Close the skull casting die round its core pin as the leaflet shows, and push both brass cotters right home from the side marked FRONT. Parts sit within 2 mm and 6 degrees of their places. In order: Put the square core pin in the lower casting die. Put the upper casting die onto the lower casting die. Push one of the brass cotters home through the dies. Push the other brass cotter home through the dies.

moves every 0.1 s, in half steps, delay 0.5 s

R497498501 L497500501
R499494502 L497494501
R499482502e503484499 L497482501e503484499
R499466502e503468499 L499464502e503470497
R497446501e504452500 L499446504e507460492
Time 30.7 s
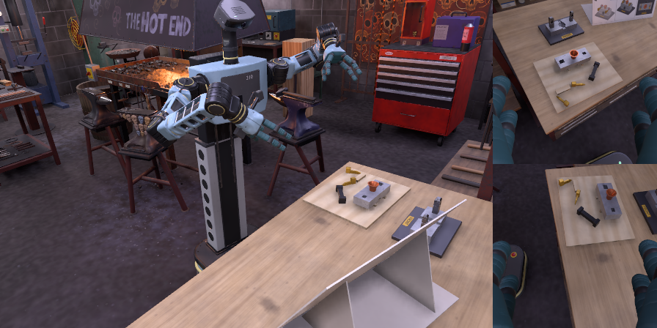C527 R513605499563568538558491419112t519434631i519566631m481566631r481434631e428603523 L587584594514562423404490474112t519566631i519434631m481434631r481566631e582585705

R497440503e504446500 L499440504e507452492
R497434503e504440500 L497434503e507446492
R499436504e503438499 L497438501e503440497
R499438502e503440499 L497440501e503442497
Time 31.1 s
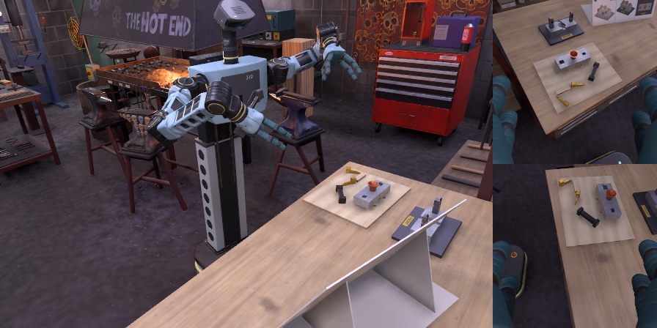C527 R513603499563568538558492419112t519434631i519566631m481566631r481434631e428601523 L587582594514562423404490474112t519566631i519434631m481434631r481566631e583583704

R497444501e502444501 L497446501e501446498
R497446501e502446501 L499446502e501446498
R497448501e500446500 L499446502e499444502
R499456502e497450501 L499456502e495442507
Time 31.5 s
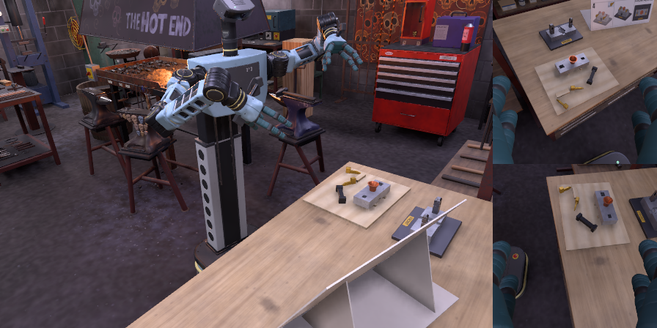C527 R513591499563568538558491419112t519434631i519566631m481566631r481434631e428592523 L587570594514562423404490474112t519566631i519434631m481434631r481566631e583575704

L497472503e493456506
R497486501
hold
hold
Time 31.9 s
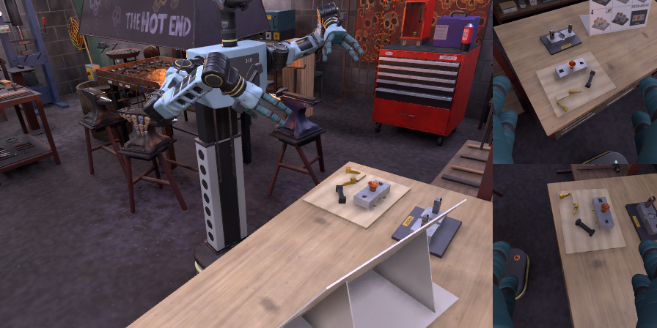C527 R513583499563568538558492419112t519434631i519566631m481566631r481434631e428583523 L587562594514562423404490474112t519566631i519434631m481434631r481566631e583566704

R499498502
L499498502
hold
B501501497
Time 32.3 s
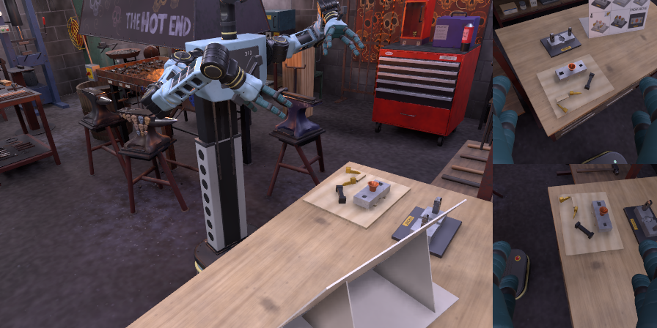C527 R513581499563568538558491419112t519434631i519566631m481566631r481434631e428579523 L587560594514562423404490474112t519566631i519434631m481434631r481566631e582560705

B506502489
B514505475
R501500498 B523507461
B530509449
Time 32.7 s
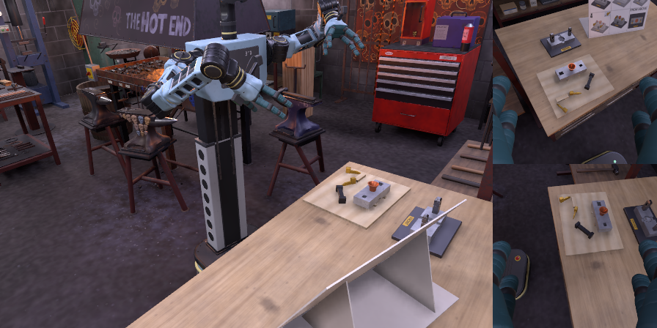C527 R513581499563568538558491419112t519434631i519566631m481566631r481434631e428579523 L587560594514562423404490474112t519566631i519434631m481434631r481566631e582560705

B536511439
B540512430
B544513424
B545513422
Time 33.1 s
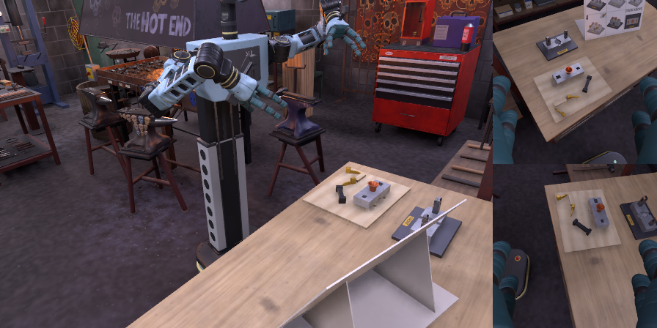C527 R507580492566568533551491415112t519434631i519566631m481566631r481434631e425579523 L588559582508562422402490482112t519566631i519434631m481434631r481566631e591560694

B545513423
B542512426
B539511432
B534510441
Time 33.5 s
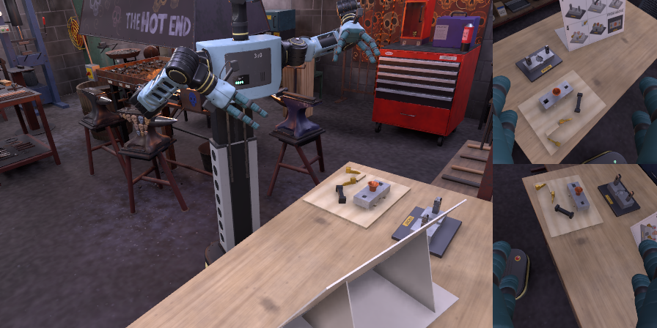C527 R493580478570568521536492407112t519434631i519566631m481566631r481434631e417579523 L589560552494562422401489499112t519566631i519434631m481434631r481566631e613560660

L495496507 B528509452
B520507464
B512504478
hold
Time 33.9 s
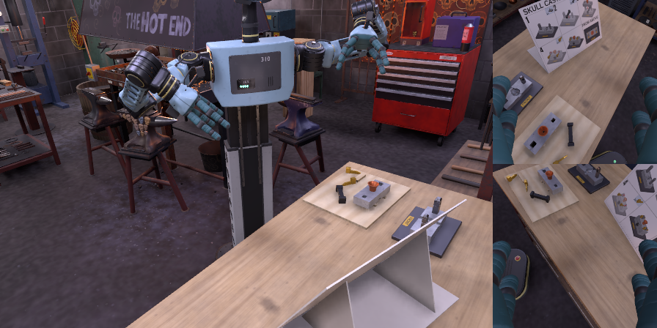C527 R472581466573568505515492401112t519434631i519566631m481566631r481434631e407579527 L582560517477562425403489521112t519566631i519434631m481434631r481566631e628560618

hold
hold
hold
hold
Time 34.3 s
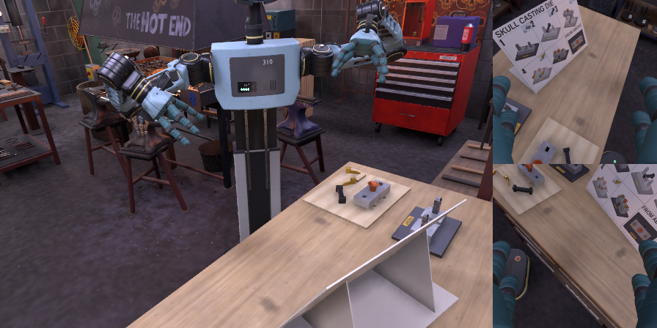C527 R460581461573568497504492400112t519434631i519566631m481566631r481434631e402579529 L575560499469562428406490532112t519566631i519434631m481434631r481566631e632560595

hold
L500502500501502498500
L497508503502506494500
L494524500505516487500
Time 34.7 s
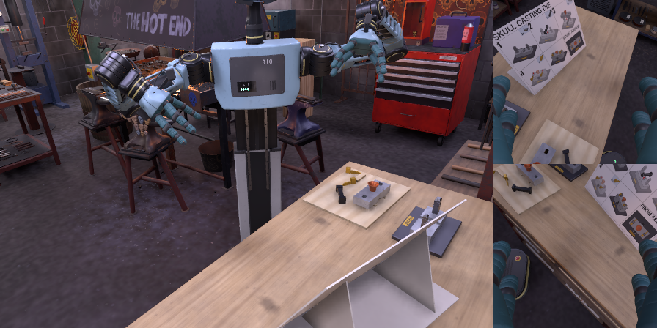C527 R460580462573568497504491400112t519434631i519566631m481566631r481434631e402579529 L575559501469562428406490531112t519566631i519434631m481434631r481566631e632560595

L490544492508528480500
L489566485511540472500
L488586482514552469500
L486606486515564467500
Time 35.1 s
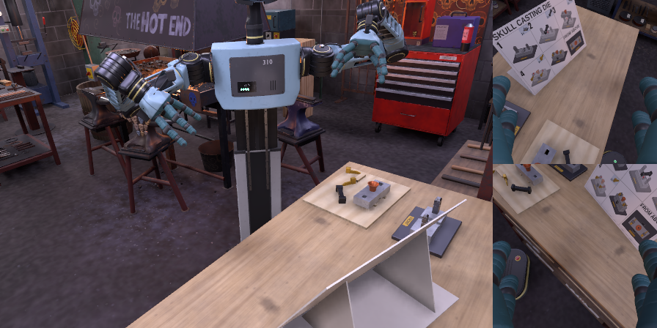C527 R460580461573568497504491400112t519434631i519566631m481566631r481434631e403579529 L574560500469563429406491533112t519566631i519434631m481434631r481566631e632560594

L486624492516574470500
Re504500500 L486638503515582474500e496570445
L489650513514586482500e490594449
L492662527513590490500e487612463
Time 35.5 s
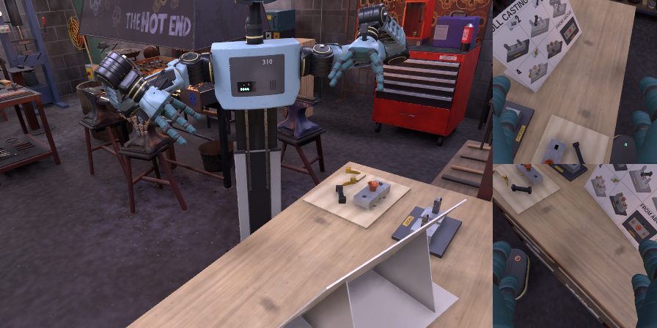C527 R460580461573568497504491400112t519434631i519566631m481566631r481434631e403579529 L573569498465570438413500549112t519566631i519434631m481434631r481566631e633563588

L501672541511588500500e482620486
L506666554510580508500e478610506
L508652566507572514500e477600521
L510636573504562517500e475588531
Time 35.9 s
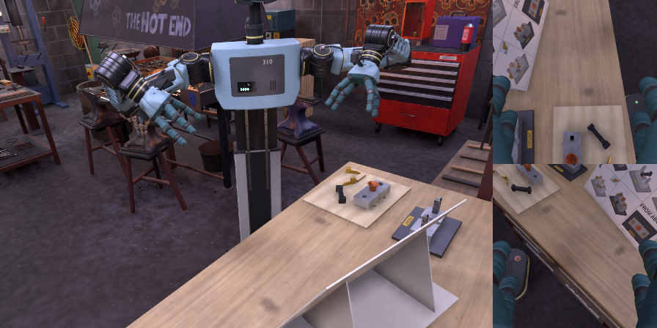C527 R460580462573568497504491400112t519434631i519566631m481566631r481434631e403579529 L570589497456581461441507581112t519566631i519434631m481434631r481566631e633569580

L509618575503550519500e474574537
L508598568502540516500e479558537
L506574556501528513500e482540529
L503550540501520509500e488524519
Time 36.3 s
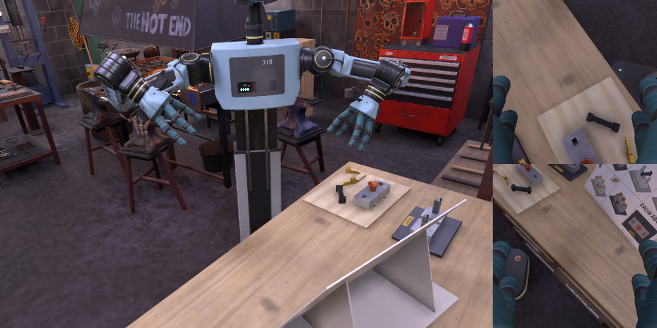C527 R460580461573568497504491400112t519434631i519566631m481566631r481434631e403579529 L570618506441580492488501599112t519566631i519434631m481434631r481566631e630587580

L503526525e494512510
hold
L500502506
hold
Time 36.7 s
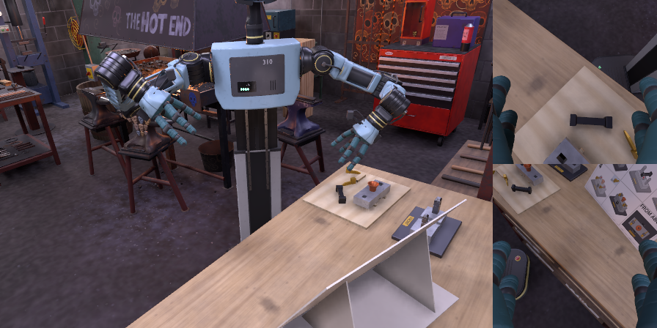C527 R460580461573568497504491400112t519434631i519566631m481566631r481434631e403579529 L572633516433574506510500600112t519566631i519434631m481434631r481566631e626597586

hold
hold
hold
L498498506
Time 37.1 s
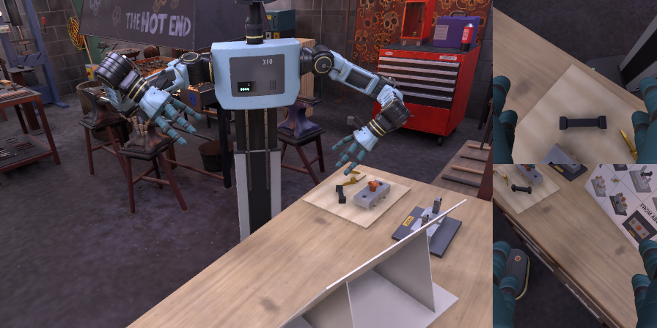C527 R460580461573568497504491400112t519434631i519566631m481566631r481434631e403579529 L572635518432573509513500599112t519566631i519434631m481434631r481566631e625599588

hold
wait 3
L501514507500498500500t500495500i500505500m500505500r500495500
L502534512
L502558516500494500500t500495500i500505500m500505500r500495500
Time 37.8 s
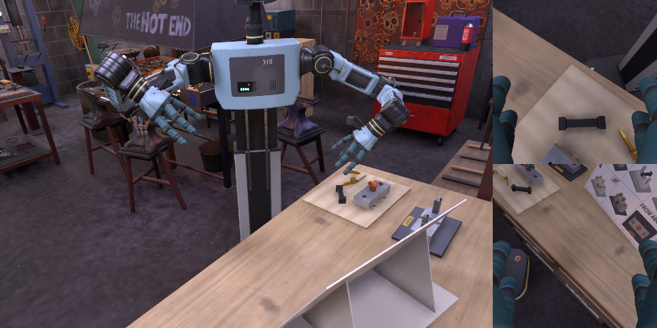C527 R460580461573568497504491400112t519434631i519566631m481566631r481434631e403579529 L572635518432573509513500599112t519566631i519434631m481434631r481566631e626599588

L502576518500494500500t500497501i500505502m500505502r500495502
L501582520t500492502i500513503m500513503r500487503
L502580518501496498500t500498501i500503501m500503501r500497501
L502566512t500495501i500508501m500508501r500492501
L501548509t500504499i500494498m500494498r500506498
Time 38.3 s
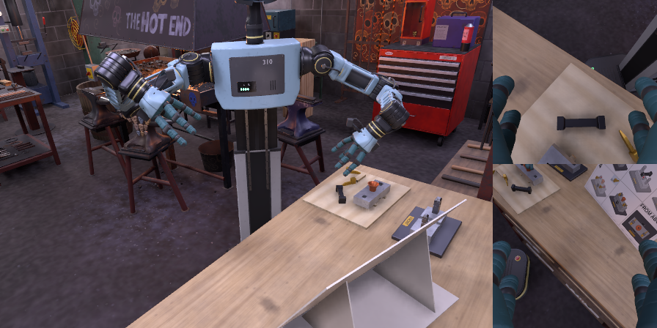C527 R460580461573568497504491400112t519434631i519566631m481566631r481434631e403579529 L572641519432573508511500599105t519561631i519439631m481439631r481561631e625600590

L500528504
L499514504498500499500t500504498
hold
hold
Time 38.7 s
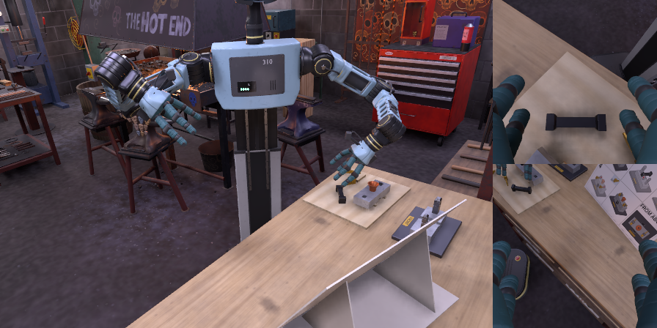C527 R460580461573568497504491400112t519434631i519566631m481566631r481434631e403579529 L572653521432573507509499600093t519556633i519447633m481447633r481553633e623603593

hold
hold
L502512501
L502526501
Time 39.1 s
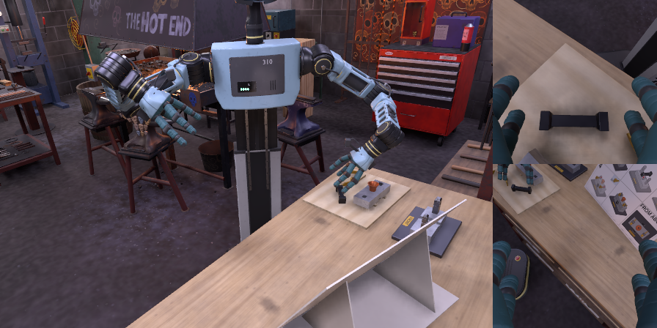C527 R460580461573568497504491400112t519434631i519566631m481566631r481434631e403579529 L572656522432573506509500600102t519560631i519441632m481441632r481559632e622604593

L502542501
L499548502
L499546502
L499536502
hold
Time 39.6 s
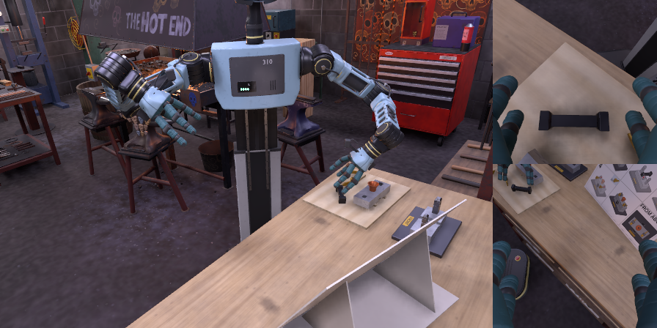C527 R460580461573568497504491400112t519434631i519566631m481566631r481434631e403579529 L572658522432573506509500600103t519560631i519440632m481440631r481560631e622605593

hold
hold
hold
L499500502
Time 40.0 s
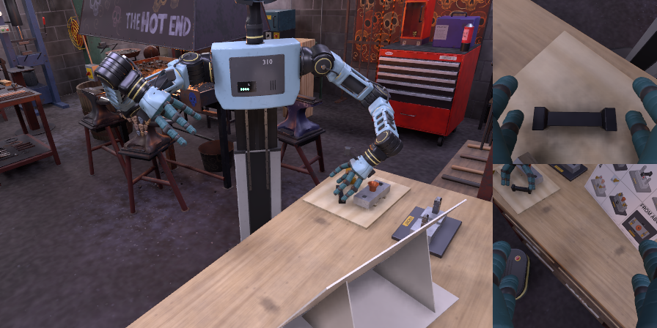C527 R460580461573568497504491400112t519434631i519566631m481566631r481434631e403579529 L572665521432573506509500600103t519560631i519440632m481440631r481560631e620608592

hold
Lm500507501r500493501
Lm500514503r500486503
Lm500514503r500486503
Lm500514502r500486502
Lm500514501r500500498
Lm500514501r500492500
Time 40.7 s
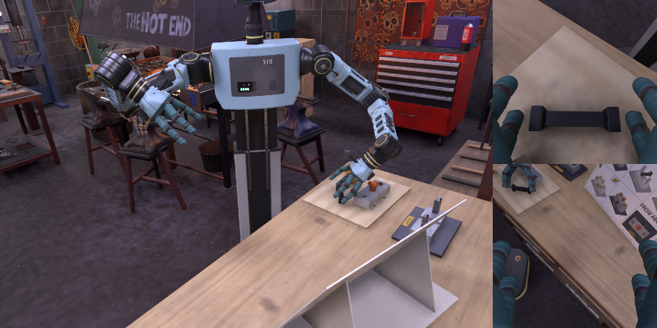C527 R460580461573568497504491400112t519434631i519566631m481566631r481434631e403579529 L572666521432573506509500600103t519560631i519440632m481441632r481559632e619608592

hold
Lm500509501r500487502
hold
hold
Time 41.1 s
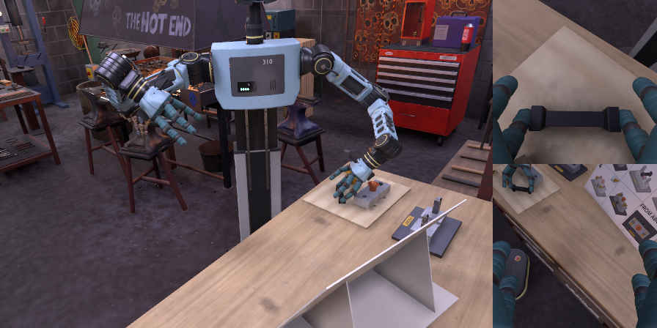C527 R460580461573568497504491400112t519434631i519566631m481566631r481434631e403579529 L572666521432573506509500600103t519560631i519440632m481450634r481551633e619608592

L502474501r500489502
L507450494501496498500
L525422475499488497500
L547408456500478496500
L570412433500468494500
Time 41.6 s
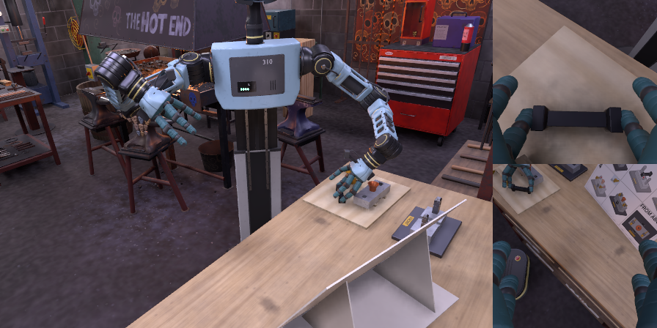C527 R460580462573568497504491400112t519434631i519566631m481566631r481434631e403579529 L572666522432573506509500600103t519560631i519440632m481452634r481552633e619608592

L584426419500460494500
L595444408501454492500
L599458404499448491500
L601470403502446490500
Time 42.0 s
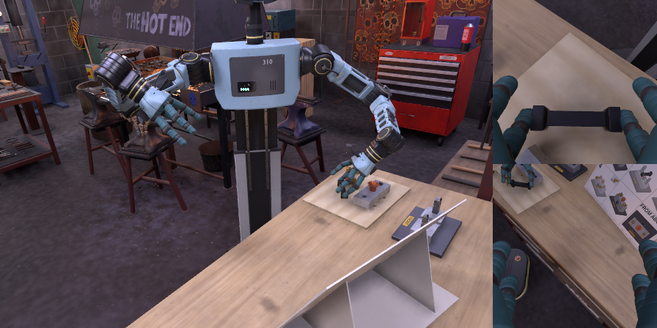C527 R460580461573568497504491400112t519434631i519566631m481566631r481434631e403579529 L577655517433574501502500600103t519560631i519440632m481452634r481552633e622604592

L601478403502444490500
L602484401503444488500
L600492400503444488500
L601498398504446489500
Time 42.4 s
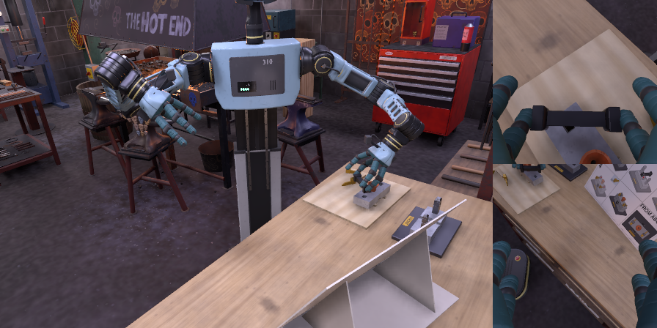C527 R460580461573568497504491400112t519434631i519566631m481566631r481434631e403579529 L592646502438577486477500597103t519560631i519440631m481452634r481552633e624601587

L600506400504450491500
L593518406504456491500
L583530417503462493500
L559542439503472493500
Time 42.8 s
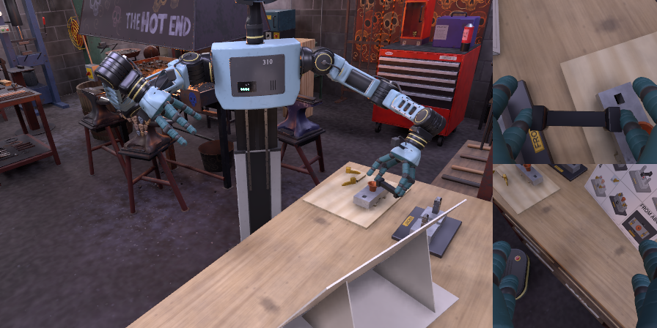C527 R460580461573568497504491400112t519434631i519566631m481566631r481434631e403579529 L608644485449581470449499586103t519560631i519440631m481452634r481552633e624601579

L534546464500480494500
L515536484500488494500
hold
hold
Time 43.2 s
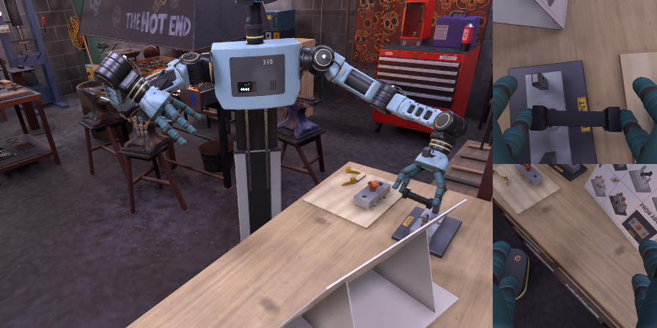C527 R461580461573568497504491400112t519434631i519566631m481566631r481434631e403579529 L624648470459583462430499572103t519560631i519440631m481451634r481551633e620601565

hold
hold
hold
hold
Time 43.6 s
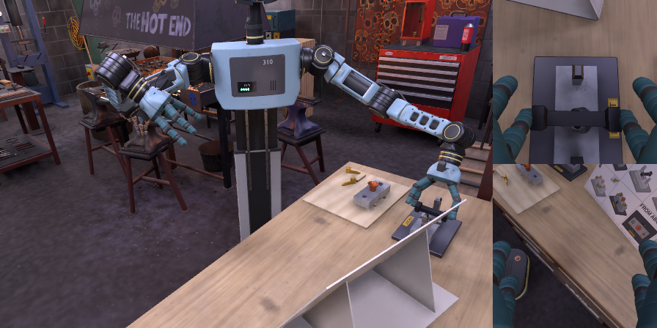C527 R460580461573568497504491400112t519434631i519566631m481566631r481434631e402579529 L627653466464584460426500567103t519560631i519440631m481451634r481551633e617602559

L501504509
L503514514
L501524513
L500530511
L498526506
L499520504
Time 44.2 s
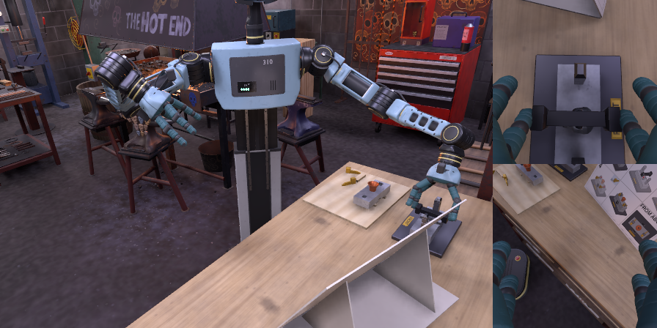C527 R460580461573568497504492400112t519434631i519566631m481566631r481434631e403579529 L627653466464584460426500567103t519560631i519440631m481451634r481551633e617602559

L497510503
L497504501
L497500503497498501500
L497498501495498502500
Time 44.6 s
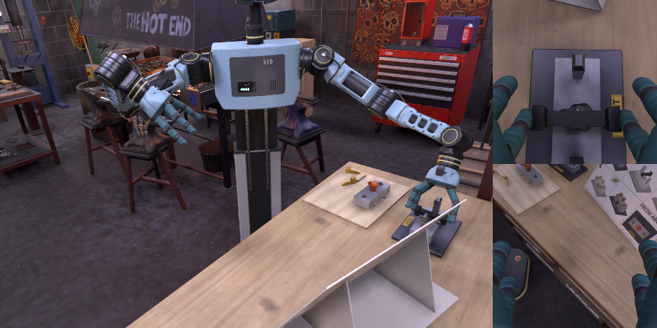C527 R460580461573568497504491400112t519434631i519566631m481566631r481434631e402579529 L627658468464584459426500567103t519560631i519440631m481451634r481551633e616603560

L500498504490500509500
L501498507484500513500
L503502510483500517500
L503504508483500515500
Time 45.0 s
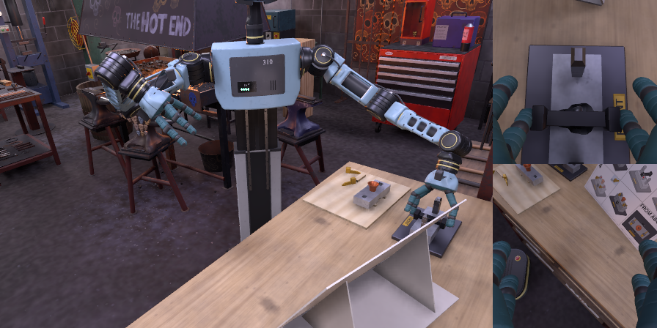C527 R460580461573568497504491400112t519434631i519566631m481566631r481434631e403579529 L627660467464584459426500567103t519560631i519440631m481451634r481551633e615604560

L501506507487500512500
L500506504491500507500
L499504504
hold
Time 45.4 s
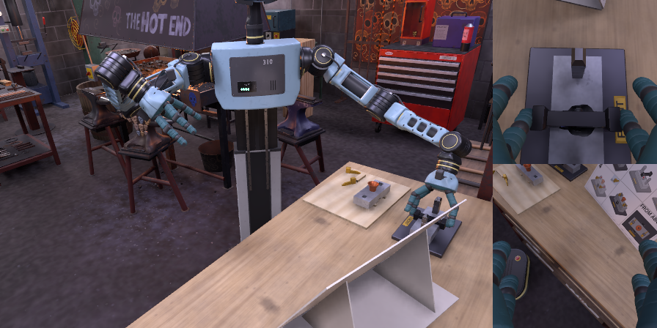C527 R460580461573568497504491400112t519434631i519566631m481566631r481434631e403579529 L627660468460580455425500566103t519560631i519440631m481451634r481552633e615605561

hold
hold
Lm500495500r500503500
Lm500502502r500497502
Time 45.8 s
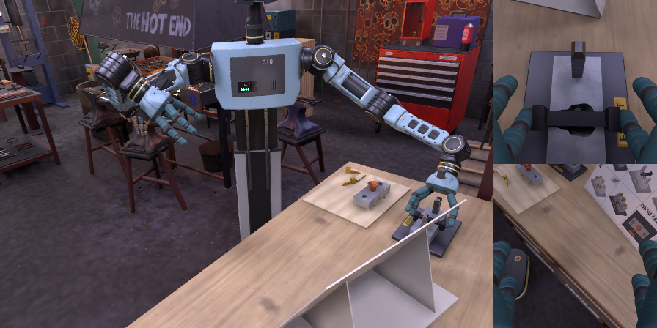C527 R460580461573568497504491400112t519434631i519566631m481566631r481434631e403579529 L628661468455574449425500566103t519560631i519440631m481452634r481552633e615606562

Lm500505503r500495503
Lm500505503r500495503
Lm500504502r500495502
Lm500499501r500498502
Lm500494499r500501501
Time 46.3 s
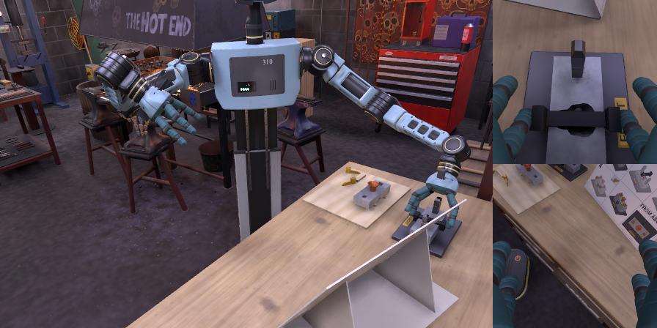C527 R460580461573568497504491400112t519434631i519566631m481566631r481434631e403579529 L628661468455573449425500566103t519560631i519440631m481449634r481553634e615606562

Lm500489497r500505499
Lm500486495r500512496
Lm500489497r500514495
Lm500493498r500513495
Lm500497499r500506498
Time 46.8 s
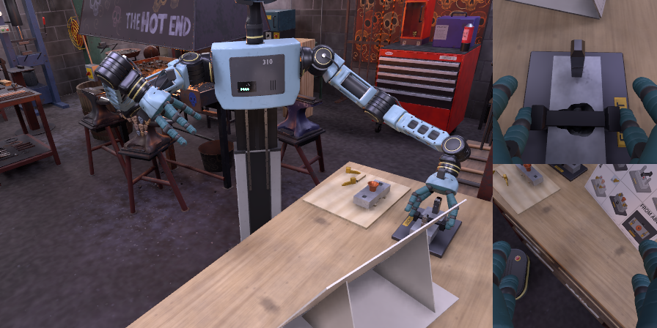C527 R460580462573568497504491400112t519434631i519566631m481566631r481434631e403579529 L628661468455573449425501566103t519560631i519440631m481448636r481553636e615606562

Lm500499499r500501499
Lm500498498
L499486504t500487500i500511500m500512499r500486500
L496462505501500498500r500487500
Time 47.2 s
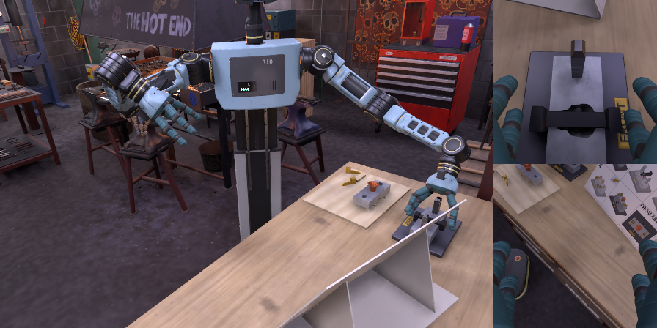C527 R460580461573568497504492400112t519434631i519566631m481566631r481434631e403579529 L628661468455573449425500566103t519560631i519440631m481436633r481564633e615607562

L491436518507502494500i500511499
L477416541514502486500i500503499m500510499r500490499
L460414568523504479500i500503500m500504500r500496500
L443430594533506472500m500504500r500495500e555444584
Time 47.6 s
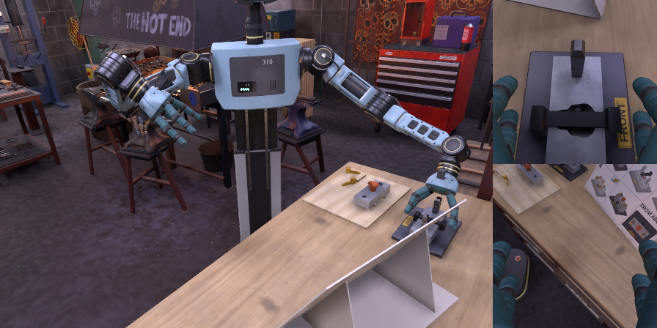C527 R460580461573568497504491400112t519434631i519566631m481566631r481434631e403579529 L628661468455573449425500566103t519560631i519440631m481434631r481566631e615606562

L430454612539508466500t500498500i500503500r500498500
L422476620543508463500t500495501i500508501m500507501r500493501
L418494625545508462500t500500501i500501500m500503500r500497500
L419506627546508460500t500502500i500499500
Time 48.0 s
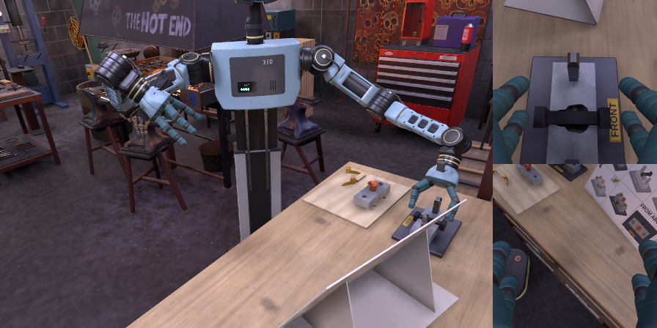C527 R460580461573568497504492400112t519434631i519566631m481566631r481434631e403579529 L626652471459577452425501567080t519547631i519451631m481448631r481552631e620604570

L423516624543506461500
L429524618537506465500
L440530601530504473500
L456536577523504481500
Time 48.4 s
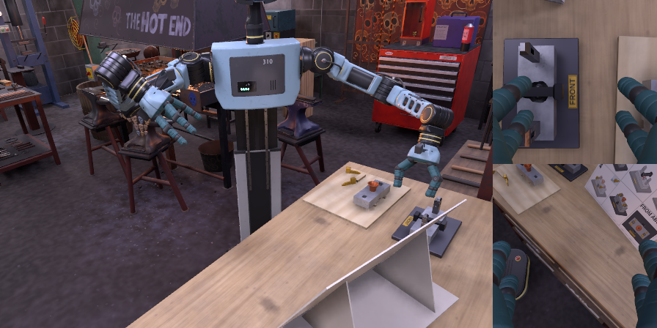C527 R460580462573568497504492400112t519434631i519566631m481566631r481434631e403579529 L615645491476593473428502569071t519544631i519456632m481453632r481546632e628592583

L474532550
L487520527
hold
hold
